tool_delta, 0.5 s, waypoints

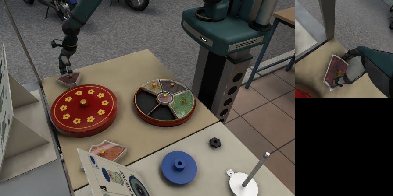R -389 661 831, 10 86 -51, -62 45 64, 69, tips 15 5 125, 24 89 125, 7 89 126. Base. Camera 701, 0 70 71, 100 -1 0

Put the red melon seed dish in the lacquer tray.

R499502504500500500474t500505500i500492500m500492500
